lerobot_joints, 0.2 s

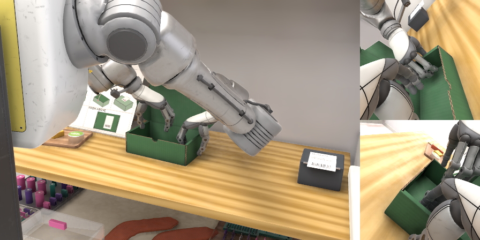R joints 32 41 -25 83 84 -76 -61, 639 -277 33, 1 7 -100, 14 99 7, 32, tips 15 26 134, 25 75 135, 7 75 135, -12 76 131. L joints 94 18 -125 78 17 -1 72, 660 -141 98, 26 1 -97, -10 99 -2, 66, tips 12 -9 134, 25 -92 136, 7 -92 135, -12 -93 132. Torso joints 829. Base. Camera -566 -444 540, 93 16 -31, 18 -98 3
{"right_j1.pos": 31.9, "right_j2.pos": 40.9, "right_j3.pos": -25.0, "right_j4.pos": 82.7, "right_j5.pos": 84.5, "right_j6.pos": -75.7, "right_j7.pos": -61.2, "right_grip.pos": 31, "right_thumb_x.pos": 14.6, "right_thumb_y.pos": 26.5, "right_thumb_z.pos": 134.2, "right_index_x.pos": 25.1, "right_index_y.pos": 74.8, "right_index_z.pos": 135.1, "right_middle_x.pos": 6.9, "right_middle_y.pos": 74.8, "right_middle_z.pos": 135.2, "right_ring_x.pos": -11.7, "right_ring_y.pos": 75.6, "right_ring_z.pos": 131.5, "left_j1.pos": 93.8, "left_j2.pos": 17.7, "left_j3.pos": -125.3, "left_j4.pos": 77.6, "left_j5.pos": 16.6, "left_j6.pos": -0.9, "left_j7.pos": 71.6, "left_grip.pos": 64, "left_thumb_x.pos": 11.8, "left_thumb_y.pos": -9.5, "left_thumb_z.pos": 134.3, "left_index_x.pos": 24.9, "left_index_y.pos": -92.0, "left_index_z.pos": 135.5, "left_middle_x.pos": 6.6, "left_middle_y.pos": -91.9, "left_middle_z.pos": 135.3, "left_ring_x.pos": -11.8, "left_ring_y.pos": -92.9, "left_ring_z.pos": 131.8, "t1.pos": 829.4, "forward.pos": 0.0, "left.pos": 0.0, "turn_left.pos": 0.0}

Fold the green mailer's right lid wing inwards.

{"right_j1.pos": 31.9, "right_j2.pos": 40.8, "right_j3.pos": -25.0, "right_j4.pos": 82.7, "right_j5.pos": 84.5, "right_j6.pos": -75.7, "right_j7.pos": -61.1, "right_grip.pos": 31, "right_thumb_x.pos": 14.4, "right_thumb_y.pos": 26.3, "right_thumb_z.pos": 134.2, "right_index_x.pos": 25.1, "right_index_y.pos": 74.9, "right_index_z.pos": 135.1, "right_middle_x.pos": 6.9, "right_middle_y.pos": 74.9, "right_middle_z.pos": 135.1, "right_ring_x.pos": -11.6, "right_ring_y.pos": 75.7, "right_ring_z.pos": 131.4, "left_j1.pos": 87.8, "left_j2.pos": 14.4, "left_j3.pos": -124.9, "left_j4.pos": 70.1, "left_j5.pos": 16.4, "left_j6.pos": 0.5, "left_j7.pos": 68.9, "left_grip.pos": 64, "left_thumb_x.pos": 12.2, "left_thumb_y.pos": -9.2, "left_thumb_z.pos": 134.3, "left_index_x.pos": 24.8, "left_index_y.pos": -92.5, "left_index_z.pos": 135.5, "left_middle_x.pos": 6.6, "left_middle_y.pos": -91.6, "left_middle_z.pos": 135.3, "left_ring_x.pos": -11.8, "left_ring_y.pos": -93.1, "left_ring_z.pos": 131.8, "t1.pos": 829.3, "forward.pos": 0.0, "left.pos": 0.0, "turn_left.pos": 0.0}
